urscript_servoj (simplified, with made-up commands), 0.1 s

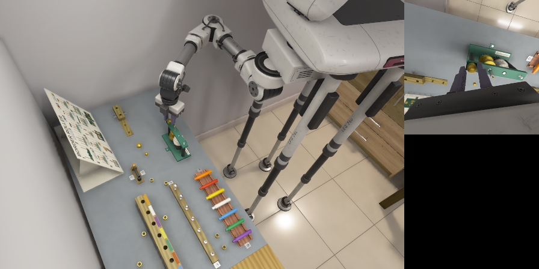R joints 79 93 -89 132 -87 88 -167, 587 -81 118, 0 0 -100, -64 77 0, 26. Torso joints 579. Base. Camera 761 652 1056, -25 -54 -81, -95 29 10
servoj([1.3840, 1.6293, -1.5603, 2.3053, -1.5184, 1.5382, -2.9111])
rq_move(194)
set_torso([0.579])
set_base([0.000, 0.000, 0.0000])

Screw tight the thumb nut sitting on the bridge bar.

servoj([1.3843, 1.6295, -1.5602, 2.3054, -1.5182, 1.5380, -2.9123])
rq_move(254)
set_base([0.000, 0.000, -0.0001])
